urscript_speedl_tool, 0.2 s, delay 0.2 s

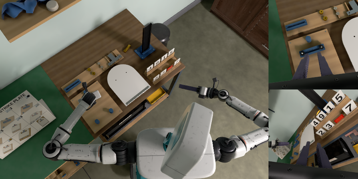R 304 1224 483, -84 39 38, 49 84 22, 24. L -298 1253 415, -18 93 33, 87 0 49, 30. Base. Camera 1388, -1 94 35, 100 1 0

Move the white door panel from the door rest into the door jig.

speedl(in_tool([-0.094, 0.024, 0.211, 0.44, -0.17, 0.34]), a=5) # right
rq_move(207) # right
speedl(in_tool([0.000, 0.000, 0.000, 0.00, 0.00, 0.00]), a=5) # left
rq_move(195) # left
set_base([0.000, 0.000, 0.00])
